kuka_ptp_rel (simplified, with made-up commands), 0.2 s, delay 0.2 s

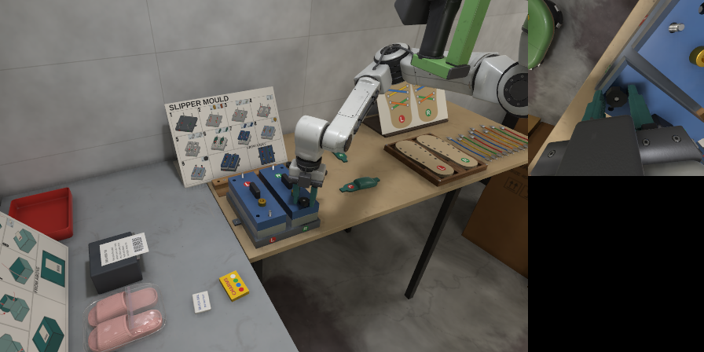R joints -1 83 -115 120 71 -72 -15, 600 351 83, 0 0 -100, 64 77 0, 38. Torso joints 486. Base. Camera -56 762 717, 75 -32 -58, -39 -92 1

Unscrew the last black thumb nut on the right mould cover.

PTP_REL {A1 0.90, A2 -2.98, A3 2.02, A4 -0.22, A5 -1.38, A6 -3.31, A7 24.45}
